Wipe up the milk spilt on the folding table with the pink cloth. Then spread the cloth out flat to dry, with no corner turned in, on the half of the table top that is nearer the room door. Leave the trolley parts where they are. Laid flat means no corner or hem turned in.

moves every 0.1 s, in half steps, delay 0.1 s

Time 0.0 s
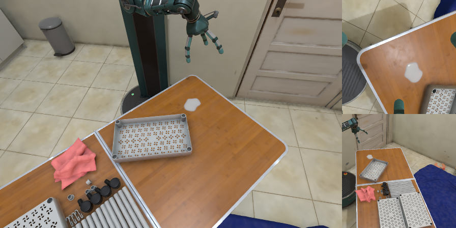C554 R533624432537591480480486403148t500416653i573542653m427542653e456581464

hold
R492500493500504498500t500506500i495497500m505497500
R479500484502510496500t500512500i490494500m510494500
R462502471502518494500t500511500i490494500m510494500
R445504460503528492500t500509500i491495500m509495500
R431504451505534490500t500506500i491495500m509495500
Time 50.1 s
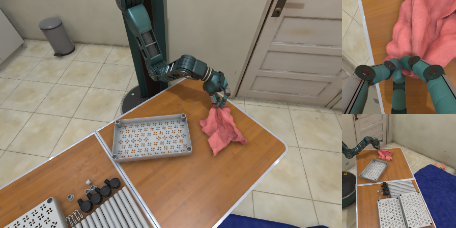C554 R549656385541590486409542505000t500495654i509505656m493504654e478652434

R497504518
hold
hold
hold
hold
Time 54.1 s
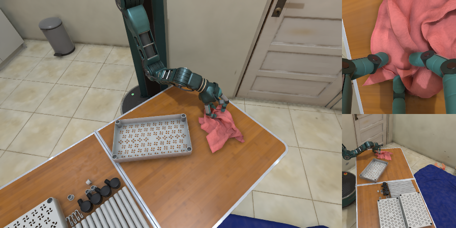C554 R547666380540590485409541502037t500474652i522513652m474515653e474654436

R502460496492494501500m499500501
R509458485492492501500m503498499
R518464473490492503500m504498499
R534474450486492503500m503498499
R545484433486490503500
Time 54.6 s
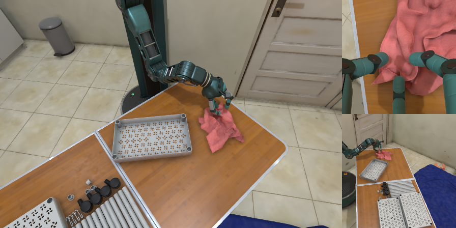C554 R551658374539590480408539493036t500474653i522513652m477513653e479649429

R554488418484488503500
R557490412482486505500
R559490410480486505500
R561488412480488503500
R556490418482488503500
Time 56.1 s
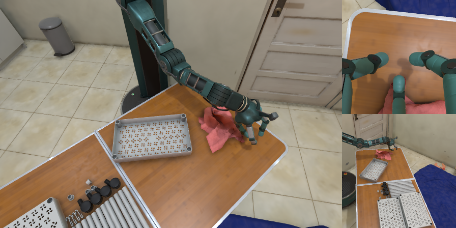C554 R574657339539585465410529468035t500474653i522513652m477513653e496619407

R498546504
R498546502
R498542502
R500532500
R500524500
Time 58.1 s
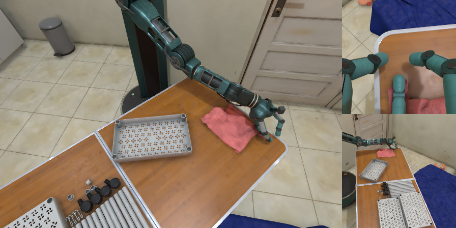C554 R596662346543568440410540481041t500474653i522513652m470517655e506624420

R431462481506498504500m495503500
R400472469510498507500m506496498
R392480464513498509500m510494497
R392488464513498509500
R392488464513498511500
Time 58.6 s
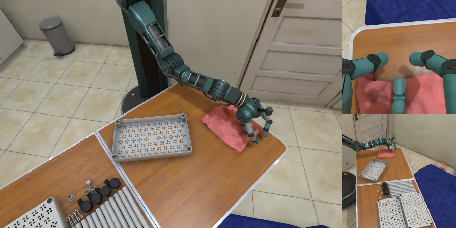C554 R573657339539575447408536483037t500474653i522513652m476514653e493632416

R392486464513498511500
R394486464513498509500
R402488467511498509500
R416490472509498509500
R437492479508500507500
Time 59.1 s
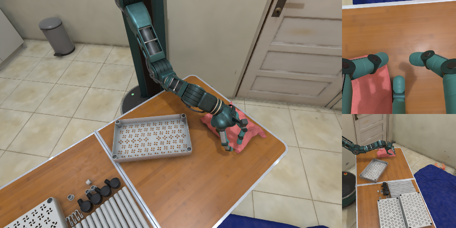C554 R547654330534583456406530484035t500474653i522513652m477513652e482632409

R459494487506500504500
R480496493
R494500498
hold
hold
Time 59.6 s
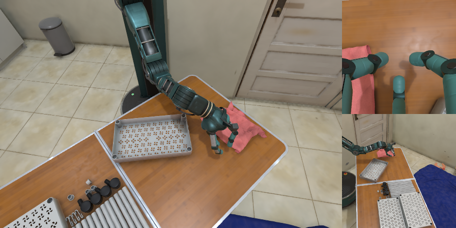C554 R541653328532585458405528485035t500474653i522513652m477513652e480631406

R512504507508506503500
R525508514514510505500
R538512523520514507500
R544516527523518510500
R548518528527520512500
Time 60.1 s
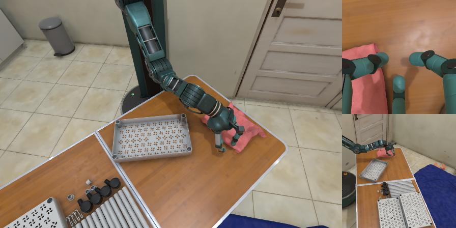C554 R549656334522592469403524500035t500474653i522513652m477513652e486627406

R548518528527520512500
R546518527527520512500
R544520525525518510500
R539524521521516510500
R529530518518512507500
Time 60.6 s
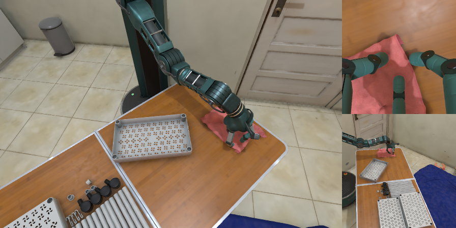C554 R559662340510599487403513519035t500474653i522513652m477513652e498614404

R517536513510508505500
R510540507
R504538502
R502528500500500498500
R498522500
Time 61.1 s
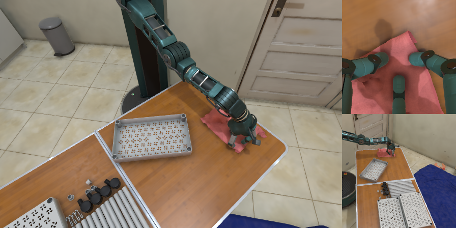C554 R562669342508599491403510523033t500474653i522513652m480512650e500608403

Rm497502502
Rm496502503
R498518500i501501501m495503504
Rt500503500i499500501m497502503
Rt500505500i497498501m500500503
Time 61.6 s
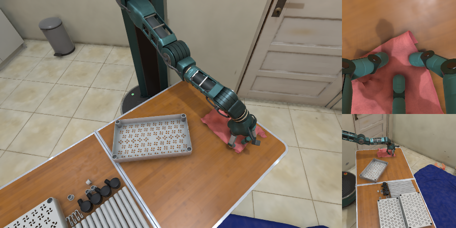C554 R562669342509599491403510523032t500475653i522513652m481511650e501608403

Rt500505500
Rt500505500i496498500m501500502
Rt500505500i496498500m501499502
Rt500505500
Rt500505500i497498501m500500502
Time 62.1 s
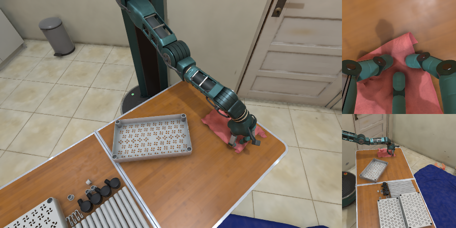C554 R562669342509599491403510523018t500483653i516509651m486508650e501608403

Rt500505500i498499501m500500502
Rt500505500i498499501m500500502
Rt500505500i497499501m501500502
Rt500505500
Rt500505500i498499501m501500502
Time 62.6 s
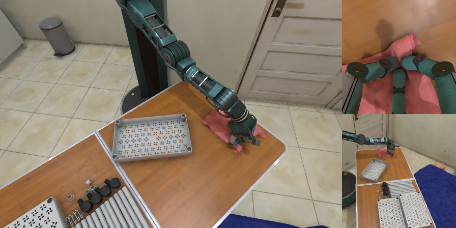C554 R562669342509599491403511523006t500490653i511506651m490506651e500608403

Rt500506500i498499501m501499502
Rt500506500i497498501m501499502
Rt500502499m502499501
Ri495497500m503498501
Ri499499499m502499500
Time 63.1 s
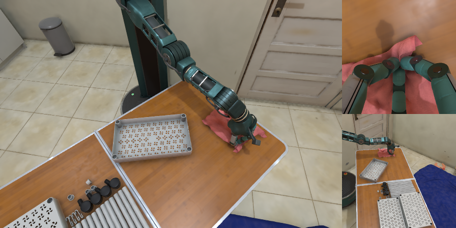C554 R562669342509599490403511523002t500492654i509505653m492505652e500608403

Rt500509497i494497497m504498498
Rt500513494i489494493m509495494
Rt500516492i485492491m512493492
hold
hold
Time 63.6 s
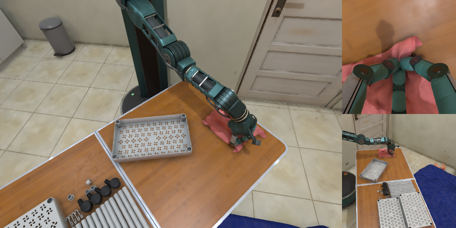C554 R562669342509599490403511523001t500493654i509505652m492504652e500608403

hold
hold
hold
hold
hold
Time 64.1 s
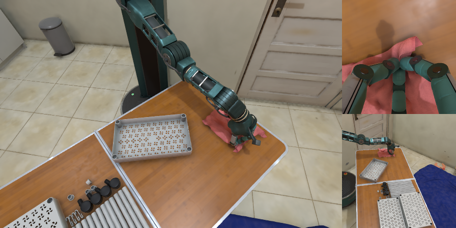C554 R562669342509599490403511523001t500493654i509505652m492504652e500608403

hold
hold
hold
hold
hold
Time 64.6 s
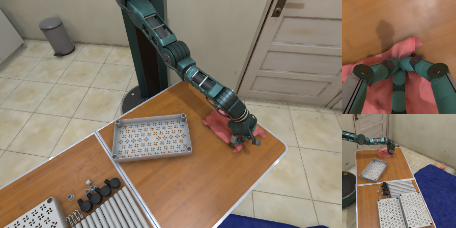C554 R562669342509599490403511523001t500493654i509505652m492504652e500608403

hold
hold
hold
hold
hold
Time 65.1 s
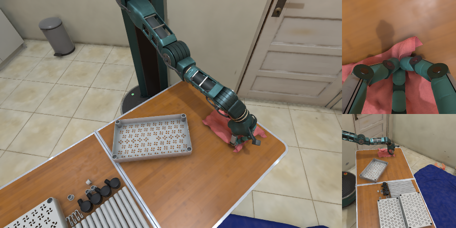C554 R562669342509599490403511523001t500493654i509505652m492504652e500608403

hold
R492506497498500500500
R489490491496500498500
R485470481490502493500
R482452473487502489500
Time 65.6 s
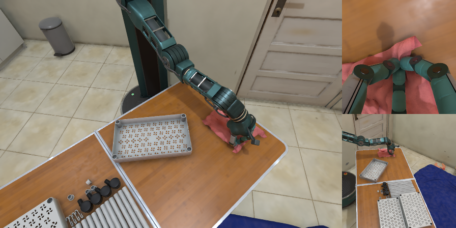C554 R561666339511598487404514523000t500493653i509505652m493504652e498614404

R476456466485504485500
R475464456487506483500
R472478450487506483500
R472486448487506485500
R477492456491506487500
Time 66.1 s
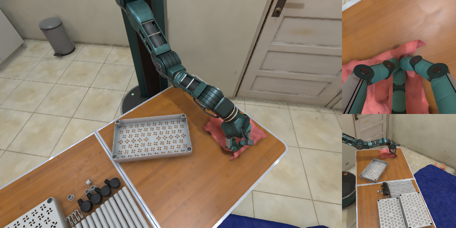C554 R555658328524594474408530525000t500494653i509505652m493504652e491619403

R482494467493504489500
R489498481
R496500494498502498500
hold
hold
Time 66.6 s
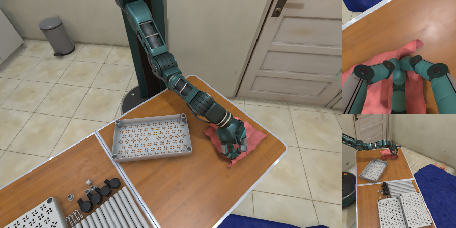C554 R552657323528592471410535526000t500494653i509505652m493504652e489619402

hold
hold
R500500500498500500500
R502500498494500494500
R504500496487500485500
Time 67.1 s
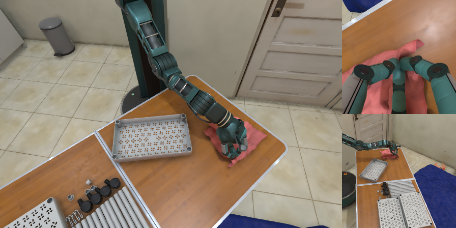C554 R553657323529591469411537525000t500494653i509505652m493504652e488621402

R507502492482500477500
R509502491478498472500
R509504493478498470500
R504506494478500472500
R502514494484502479500
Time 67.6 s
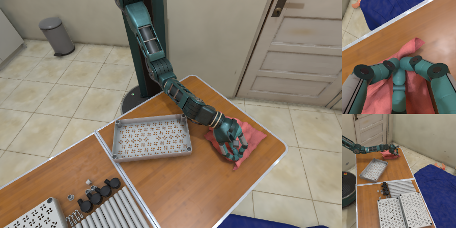C554 R555658321549574454422561516000t500494653i509505652m493504651e483631408

R502524496491500489500
R498532498496500496500
R496534502500500498500
R489530507
R487524511
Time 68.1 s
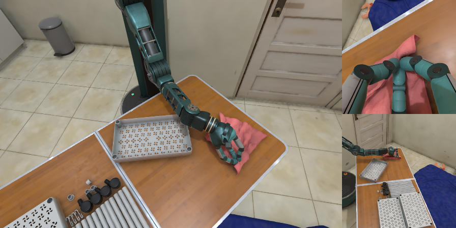C554 R555665321552570451426565514000t500494653i509505652m493504651e481634410

R483518513
R481512515
R479510514
R479510514
R481510515
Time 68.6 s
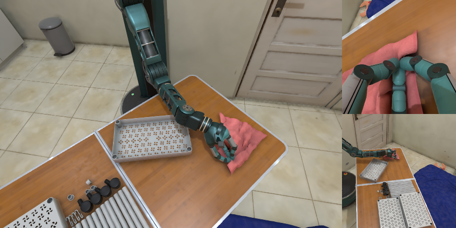C554 R550668324553570451426565513000t500494653i509505652m493504651e477640414

R483510513
R489508509
hold
hold
hold
R500504500t500511494i488493493m509495494
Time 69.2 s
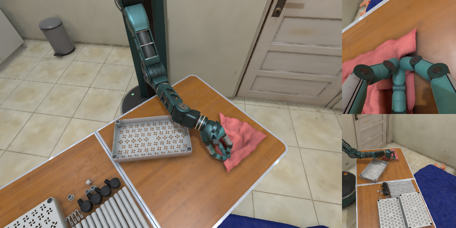C554 R547668326553570451426566513000t500494653i509505653m493504651e476642416

R500502500t500499497i498499497m500500498
R500498500t500486499i509505500m489506501
R502494500500500502500t500481499i513508500m485509501
R502484500500500506500t500482500i514508501m483510502
R502474502501500512500t500492500i508505500m485509502
R504468498501502518500i503502500m488507502
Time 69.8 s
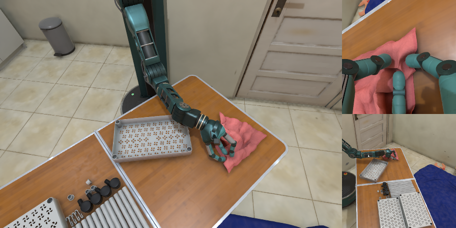C554 R547666326550571451424563513031t500475652i521512652m481511651e477641416

R505464490501504520500m495503501
R508468477500504524500m502499500
R511472463500504528500m504497500
R514478447500504532500
R516484439500504532500
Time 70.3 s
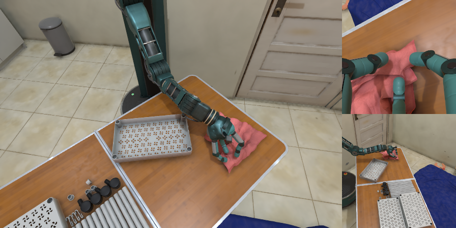C554 R549659319530581450411543517036t500474652i522513652m477514652e485630408

R514488447500504528500
R511492465499502520500
R503494480499502510500
hold
R500500498500500500500
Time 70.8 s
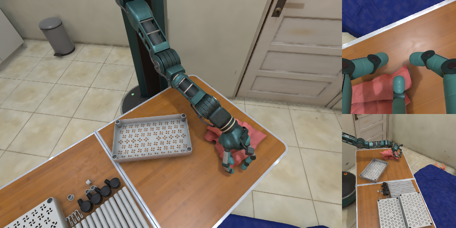C554 R551657310516585450406529519036t500474652i522513652m477513652e492612400

hold
R500500500
R498502502
R498514502
R496528502
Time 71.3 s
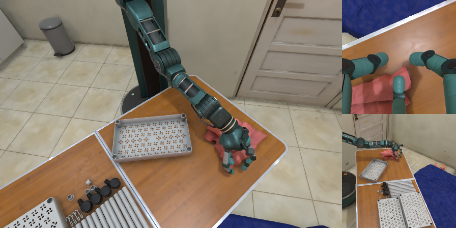C554 R551657310516585450406529518036t500474652i522513652m477513652e491613400

R498538502
R498542500
R500538500
R500534500
R500522500
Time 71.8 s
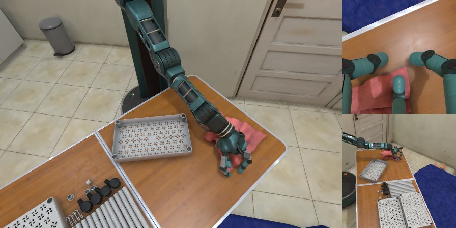C554 R551667310516585449406529518034t500474652i522513652m479512652e492611399

R500516500
R500512498498500500500m495503503
R502510496496500500500m493504504
R509508493486500497500m492505504
R513502487478500494500m490506505
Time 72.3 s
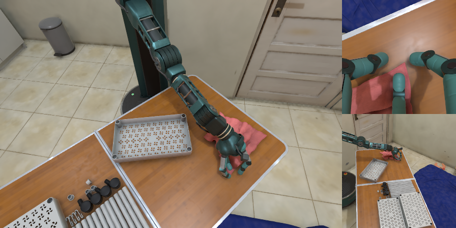C554 R551667309517583447406530518031t500474652i522513652m483510650e493609398

R515482493482498495500m490506504
R516460503m489506504
R534458531498494500500
R554470556504488500500m501499499
R569490573506484502500m505497498
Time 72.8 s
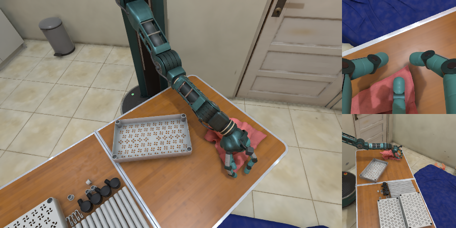C554 R557661312521578440407534512039t500474652i522513652m472516655e494619405

R575498578508482505500
R578502582508482505500
R576500580508482503500
R576500580508482503500
R571500573508484503500
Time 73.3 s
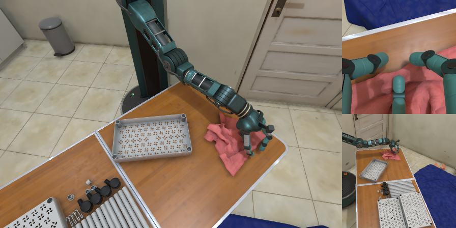C554 R577660333527582449405531499035t500474652i522513652m477513653e502620412

R560506563506486502500
R547512548506488502500
R528522528
R513532513
R502536504
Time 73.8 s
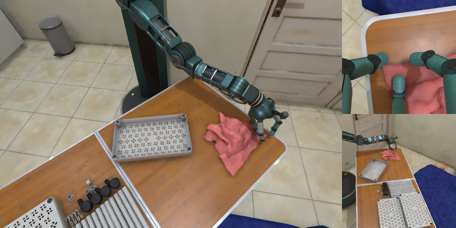C554 R590665346530585456405529491035t500474652i522513652m477513653e508616415

R500530500
R500520500
R502516500
R504512498498500500500m494503502
R510512497494498498500m493504503
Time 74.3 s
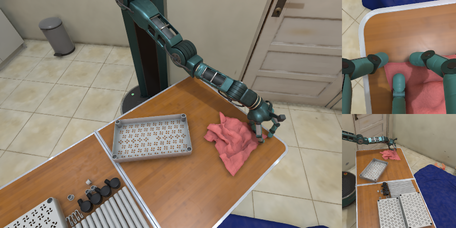C554 R590668346530584455405529491031t500474652i522513652m483510650e509614414

R520510495489498491500m492505504
R526504496483498489500m490506504
R520484497485498491500m490506504
R508464503492498495500m490506504
R481458515500492500500
